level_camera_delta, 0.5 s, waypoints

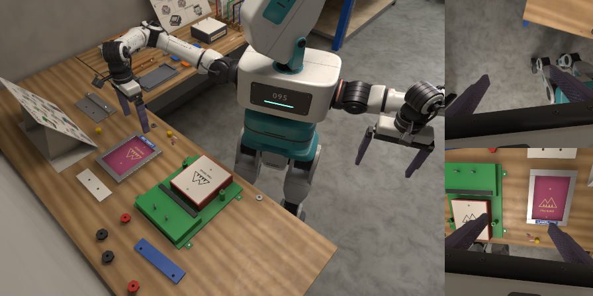R -322 762 807, 4 99 -9, -65 10 76, 128. L 456 737 568, 0 100 0, -94 0 35, 128. Base. Camera 1026, -2 75 66, 100 2 0

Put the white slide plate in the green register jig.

R433543509499567487500 L500500500500500500500
